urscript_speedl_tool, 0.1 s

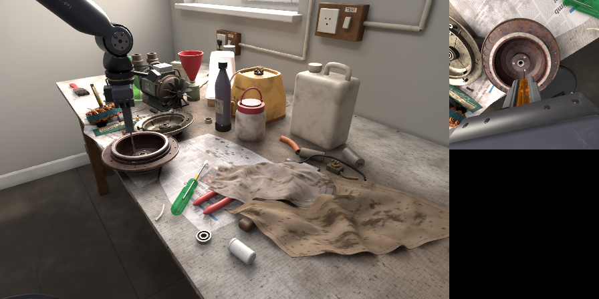R -259 332 717, 0 100 0, 29 0 -96, 19. Base. Camera 461, 0 49 87, 100 0 0

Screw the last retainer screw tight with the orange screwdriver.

speedl(in_tool([0.006, 0.010, 0.000, 0.01, 0.00, 2.23]), a=5)
rq_move(255)
set_base([0.000, 0.000, 0.00])
